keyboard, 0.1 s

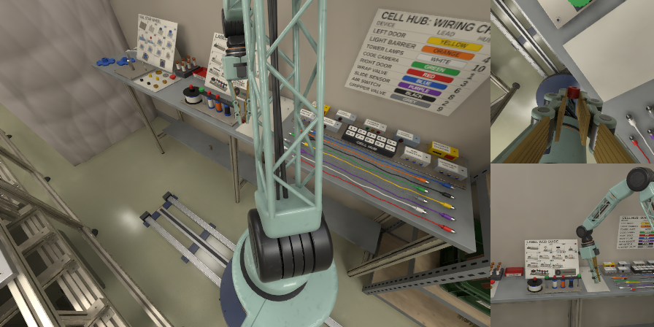R -9 502 671, 8 94 -34, 98 0 22, 17. Base. Camera 612, 0 77 63, 100 0 0

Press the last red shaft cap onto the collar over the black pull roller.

> a6 r3 w9 k4 q8 l2 x9
